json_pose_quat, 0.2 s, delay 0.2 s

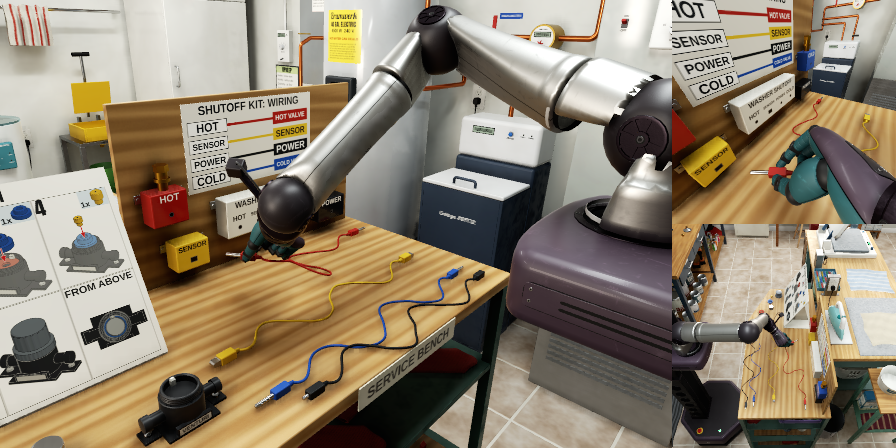R 611 151 90, 60 20 -78, 31 -95 0, 2, tips 16 33 124, 18 56 126, 6 45 63, -10 43 56, -22 42 51. Base. Camera -41 624 467, 64 -68 -37, -72 -69 2
{"arm": {"position": [0.611, 0.151, 0.090], "rotation": [0.053, -0.930, -0.148, -0.331], "gripper": 0.002, "thumb": [0.016, 0.033, 0.124], "index": [0.018, 0.056, 0.126], "middle": [0.006, 0.045, 0.063], "ring": [-0.010, 0.043, 0.056], "little": [-0.022, 0.042, 0.051]}, "base": [0.000, 0.000, 0.000]}

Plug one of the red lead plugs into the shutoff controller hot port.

{"arm": {"position": [0.634, 0.102, 0.099], "rotation": [-0.022, -0.942, 0.052, -0.331], "gripper": 0.000, "thumb": [0.017, 0.049, 0.119], "index": [0.019, 0.041, 0.119], "ring": [-0.010, 0.042, 0.056], "little": [-0.021, 0.042, 0.051]}}
